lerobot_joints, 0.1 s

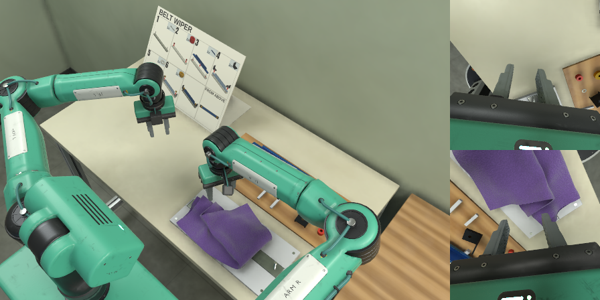R joints 105 10 -99 101 -74 81 26, 478 72 130, -4 1 -100, -88 47 4, 52. L joints 99 67 -87 115 -83 98 -76, 504 347 159, 0 1 -100, 82 -58 0, 36. Torso joints 585. Base. Camera 22 -373 1131, 45 42 -79, 67 -74 -1
{"right_j1.pos": 105.4, "right_j2.pos": 9.7, "right_j3.pos": -98.6, "right_j4.pos": 100.6, "right_j5.pos": -73.9, "right_j6.pos": 80.9, "right_j7.pos": 26.2, "right_grip.pos": 47, "left_j1.pos": 98.6, "left_j2.pos": 66.5, "left_j3.pos": -87.3, "left_j4.pos": 115.2, "left_j5.pos": -82.7, "left_j6.pos": 98.3, "left_j7.pos": -75.9, "left_grip.pos": 32, "t1.pos": 585.3, "forward.pos": 0.0, "left.pos": 0.0, "turn_left.pos": 0.0}

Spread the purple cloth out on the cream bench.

{"right_j1.pos": 107.7, "right_j2.pos": 10.1, "right_j3.pos": -101.3, "right_j4.pos": 100.6, "right_j5.pos": -73.5, "right_j6.pos": 79.0, "right_j7.pos": 53.7, "right_grip.pos": 47, "left_j1.pos": 98.6, "left_j2.pos": 66.5, "left_j3.pos": -87.3, "left_j4.pos": 115.2, "left_j5.pos": -82.8, "left_j6.pos": 98.3, "left_j7.pos": -75.9, "left_grip.pos": 32, "t1.pos": 585.2, "forward.pos": -0.1, "left.pos": -0.1, "turn_left.pos": 0.0}
